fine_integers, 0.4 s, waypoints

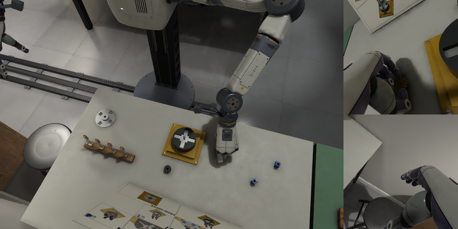R 540 -253 291, 0 0 -100, 100 0 0, 96, tips 15 -12 123, 21 106 124, 4 106 125, -13 107 122, -28 104 102. L 529 472 3, 0 0 -100, -96 -29 0, 12, tips 17 -27 107, 18 -65 108, 6 -43 70, -10 -40 62, -21 -40 56. Camera 850 448 834, -44 -21 -87, -32 94 -7
54047,-25290,29063,-22206,-22210,7,9600,1495,-1203,12306,2111,10565,12424,395,10632,12533,-1255,10668,12163,-2814,10436,10223,52912,47178,302,25183,-18766,25,1199,1724,-2706,10656,1790,-6464,10810,611,-4346,7007,-1013,-4025,6239,-2094,-3969,5625

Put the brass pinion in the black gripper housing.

54060,-25298,29008,-22204,-22212,1,9600,1492,-1200,12307,2112,10562,12425,393,10631,12533,-1256,10666,12164,-2815,10434,10224,52929,47166,1161,25174,-18777,25,0,1710,-2909,10542,1864,-5995,10639,612,-4348,6560,-1006,-4067,5868,-2106,-4012,5332
